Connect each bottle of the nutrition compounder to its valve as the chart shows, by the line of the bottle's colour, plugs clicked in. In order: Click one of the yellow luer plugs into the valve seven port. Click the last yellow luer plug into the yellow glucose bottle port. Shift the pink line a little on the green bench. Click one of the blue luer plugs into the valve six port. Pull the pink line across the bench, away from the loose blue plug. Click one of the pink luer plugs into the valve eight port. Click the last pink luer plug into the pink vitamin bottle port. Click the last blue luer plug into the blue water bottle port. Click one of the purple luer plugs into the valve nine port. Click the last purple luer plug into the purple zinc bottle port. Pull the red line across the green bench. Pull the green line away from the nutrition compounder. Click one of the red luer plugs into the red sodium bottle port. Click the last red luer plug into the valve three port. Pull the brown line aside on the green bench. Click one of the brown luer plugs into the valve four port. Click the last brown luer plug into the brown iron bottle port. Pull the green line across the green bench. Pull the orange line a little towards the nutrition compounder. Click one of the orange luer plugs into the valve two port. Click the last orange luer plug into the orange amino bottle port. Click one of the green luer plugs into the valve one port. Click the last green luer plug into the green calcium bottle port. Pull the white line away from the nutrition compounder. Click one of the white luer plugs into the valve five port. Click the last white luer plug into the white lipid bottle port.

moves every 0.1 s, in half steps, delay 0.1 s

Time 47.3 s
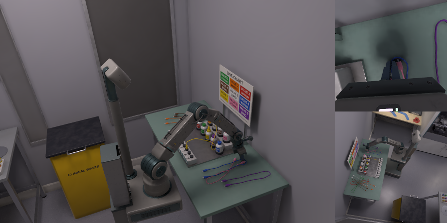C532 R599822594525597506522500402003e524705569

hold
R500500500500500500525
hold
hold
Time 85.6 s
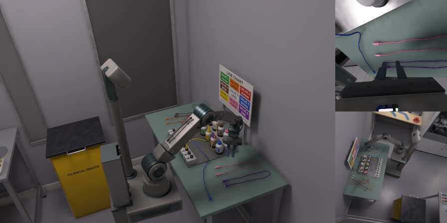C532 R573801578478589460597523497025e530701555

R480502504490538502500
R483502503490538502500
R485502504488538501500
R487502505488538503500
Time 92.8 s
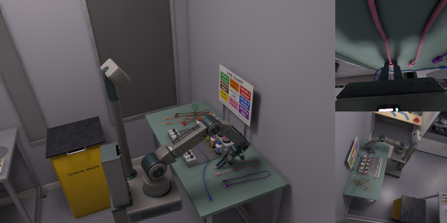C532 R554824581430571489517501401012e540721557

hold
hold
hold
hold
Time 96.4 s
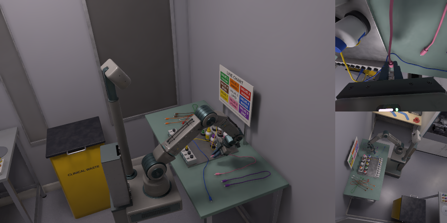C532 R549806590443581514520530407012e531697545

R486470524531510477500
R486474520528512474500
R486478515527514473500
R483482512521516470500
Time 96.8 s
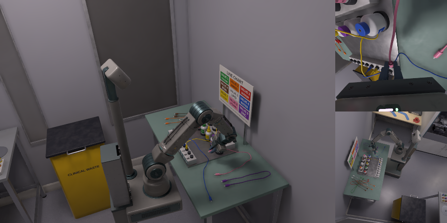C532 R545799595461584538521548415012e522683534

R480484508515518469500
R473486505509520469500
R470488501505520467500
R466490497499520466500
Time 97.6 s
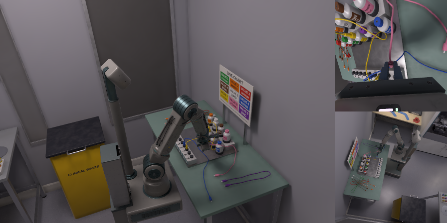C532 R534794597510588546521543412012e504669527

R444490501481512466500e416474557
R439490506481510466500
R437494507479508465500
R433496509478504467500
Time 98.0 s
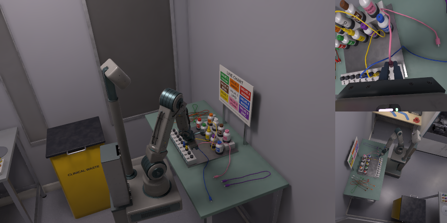C532 R522792598535588533520527406012e488664537

R431498513478500467500
R436506518482494464500
R447516523486490464500
R471530523493484470500
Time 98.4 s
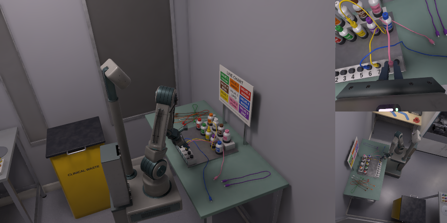C532 R506793601558579520526505404012e483668555

R498540523500482478500
R529536523502488487500
R547524523
R536512513
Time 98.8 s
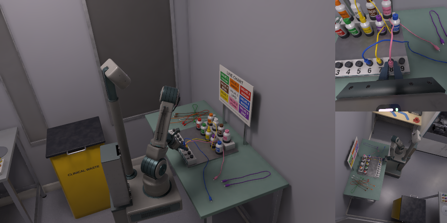C532 R507800606566571524535500406012e489677567

R514504503
hold
hold
hold
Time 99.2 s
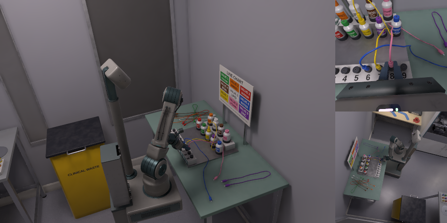C532 R511801607566571524535500406012e490677567

hold
hold
R500500500501500498500
hold
hold
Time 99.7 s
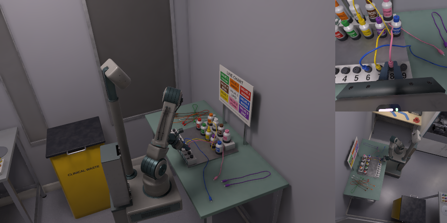C532 R511801607567570524535500406012e490677567

hold
R499506502
R499512502
R499516502
R500516500
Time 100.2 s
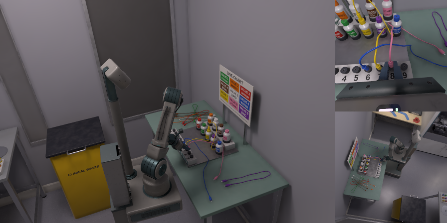C532 R511802607567570524535500406012e490679568

R500518500
R498518499
R499514502
hold
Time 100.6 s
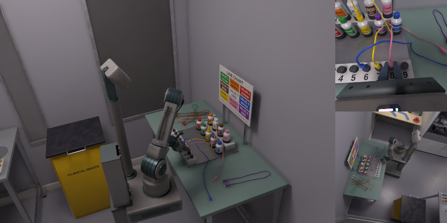C532 R511805607567570524534500406012e492682572

hold
hold
R499516502
R499526502
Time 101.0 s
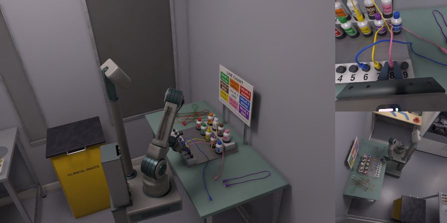C532 R510805607568569524534500406012e492682572

R499526502
hold
hold
R499508502
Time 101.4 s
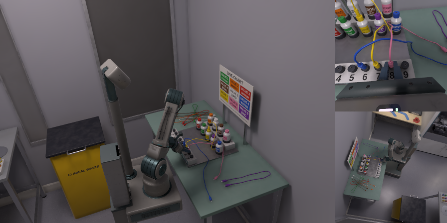C532 R511807607569568525534500406012e492684574

R499500502
R499498502
hold
hold
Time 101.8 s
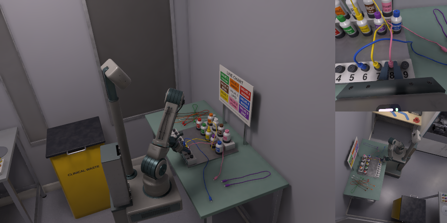C532 R511807607567570524534500406012e492683573

R497498501502500501516
hold
hold
hold
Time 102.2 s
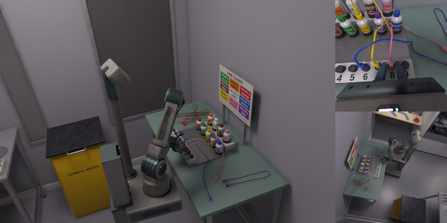C532 R510807607567570525534500406028e492682572

R497494496
R487486494
R474472489
R461458485
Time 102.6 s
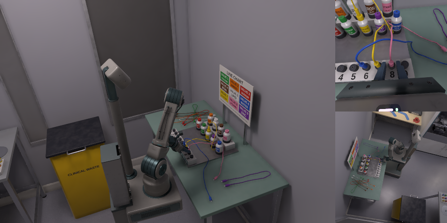C532 R509805607567570525534500406028e491681571

R469440491499500502497
R493424505
R530420521502498505500
R560426532504496511500
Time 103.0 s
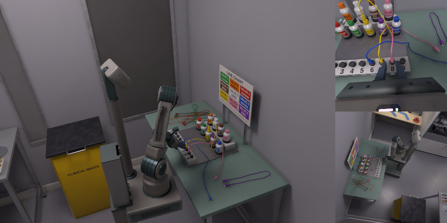C532 R504793606566571525535500406025e483671561

R584444523504492515500
R596466505504486520500
R596492476502480523500
R585514448499476524500
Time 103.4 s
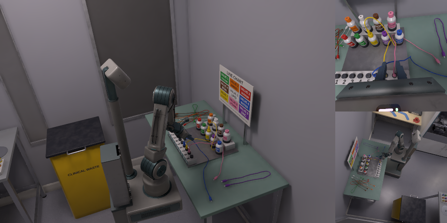C532 R522781609555577531541507409025e481663541

R567532426496472522500
R553542415489470522500
R540546413484468519500
R535546419480470517500
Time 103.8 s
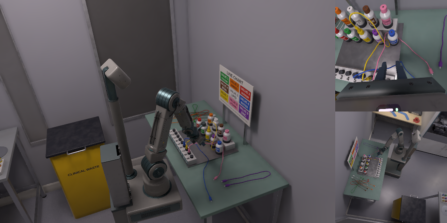C532 R535787596538585536555511417025e487663534

R531542428477472515500
R528536438475472515500
R525532443471474515500
R525528448469478514500
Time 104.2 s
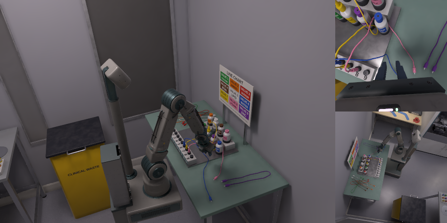C532 R541795581520594529571506430025e493665536

R525524459467482513500
R523520467464484514500
R523518471463486516500
R520514477463488516500
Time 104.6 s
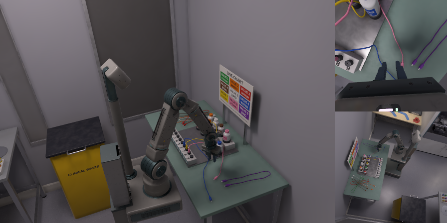C532 R546800571507599508580499440025e495670548

R519512480465492516500
R518510486464494518500
R517510488464496518500
R515510492465498521500
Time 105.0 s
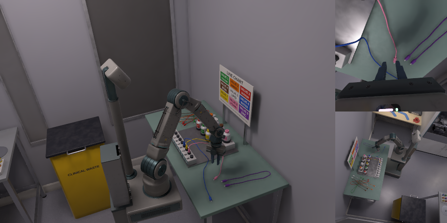C532 R551803567493598480585495447025e500680564

R512510495467500522500
R512508495466502524500
R509508495466502524500e531570551
R508508497468504524500e533574547
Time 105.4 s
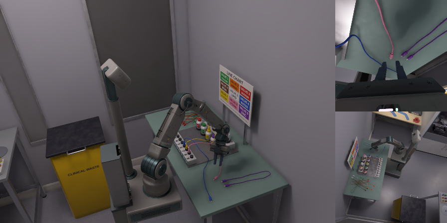C532 R553805566480589460585496448025e505689572

R504508500471506523500
R503508499475508523500
R501514498483506516500
R501526498492502507500
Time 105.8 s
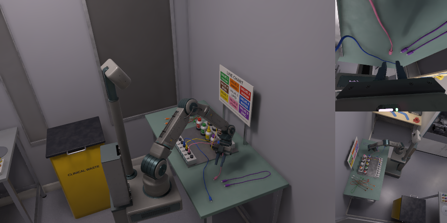C532 R554806565464574444584499445025e512704580

R500530500
R500524500
R500514500500500500500
hold
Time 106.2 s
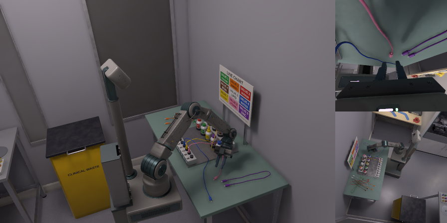C532 R554812565461571441583500444025e515710581

hold
R500500500
hold
R496506494500504500500
R491514487500510500500
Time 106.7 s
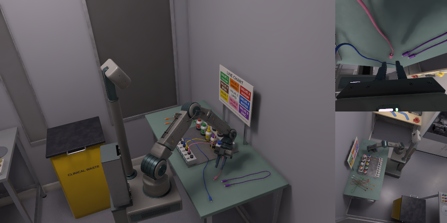C532 R554812565461571442583500444025e515710581

R486522478500516500500
R485524477500518500500
R485524477500518500500
R484520479500518500500
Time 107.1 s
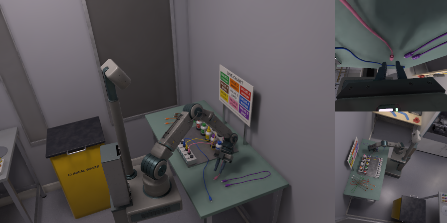C532 R551817561454571446576500436025e518712580

R486518480500516500500
R489516481500512500500
R491518487
R493520492
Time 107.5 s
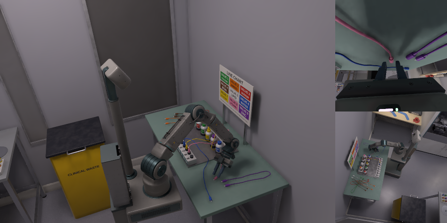C532 R549821557449571451569500428025e520713578

R497520496
R501516498
R500510500500500500491
R500506500
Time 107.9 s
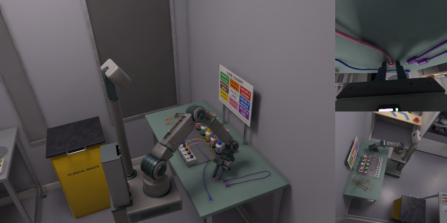C532 R548824556449570451569500428024e521715578

hold
hold
hold
hold
R501504498501500498483
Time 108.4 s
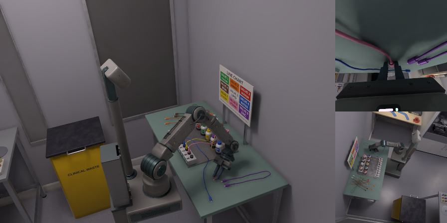C532 R548824557449570451569500428017e522715579

R501502498
hold
hold
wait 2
R501480503506502496500
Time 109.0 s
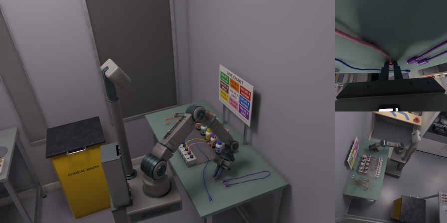C532 R548824557449571451569500428012e521715578

R501456512512504490500
R503428535520508483500e459416480
R503416557525510477500
R508414575525512472500
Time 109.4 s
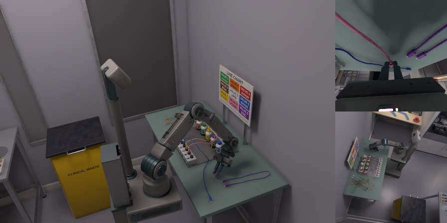C532 R548816560453578458567501426012e517705576

R511420581524512469500
R517428588524514469500
R520432592522514469500
R521436593520514468500
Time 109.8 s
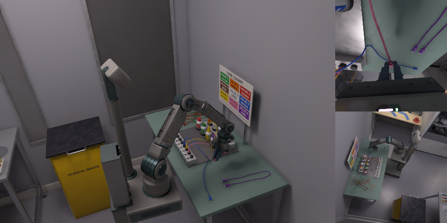C532 R551799576468592477561501421012e505688570

R523440594519512465500
R527444591516512463500
R529446590516512463500
R532450589516512463500e452488512
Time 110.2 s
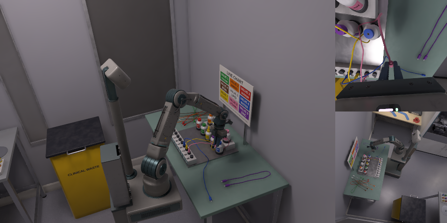C532 R556787595490599491553498415012e494680568

R535452584514510462500
R536456582514510462500
R536458576514510462500
R537462569515508461500
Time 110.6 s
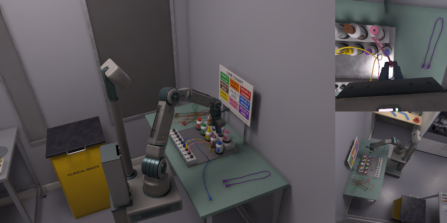C532 R563776613516599501545494411012e486679571

R540466564513508460500
R541472558513506460500
R542478552515504461500
R541490540518504462500
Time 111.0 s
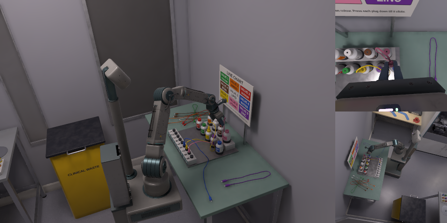C532 R571769627543590509537491408012e478681577

R538504527521502466500
R531530515523500471500
R522552506521498479500
R511556501514498489500
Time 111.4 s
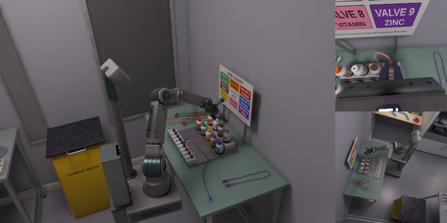C532 R578770634563575520534496406012e474685582

R504546497
R499528497
hold
hold
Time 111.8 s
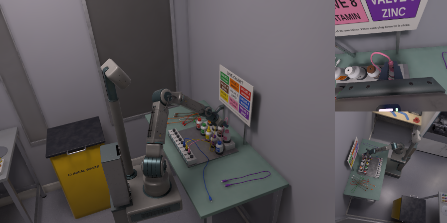C532 R579779634567570525535500406012e476688585

hold
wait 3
R500504496
R501510494
R501514494
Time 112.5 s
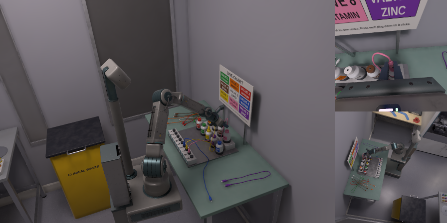C532 R580780633566571525535500406012e476688585

R502516496
R501518498
R500522500
R500516500
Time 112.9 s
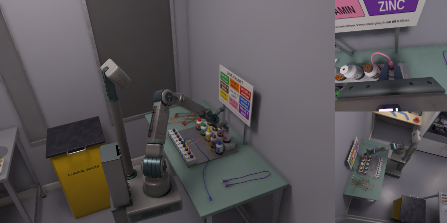C532 R580783633567570525535500406012e477689586

hold
hold
R500520500
R500528500
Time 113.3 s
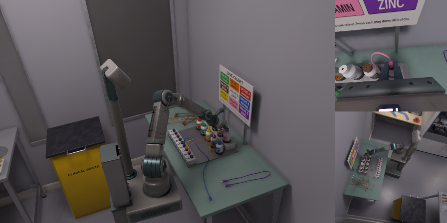C532 R580784633567570525535500406012e477690587

R500530500
hold
hold
R500508500
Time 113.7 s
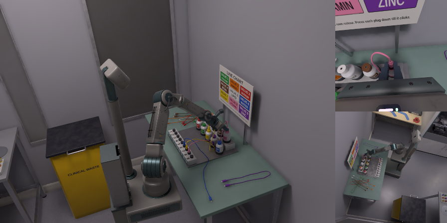C532 R580785633568569525535500406012e477691588

R500500500
R498498499
hold
hold
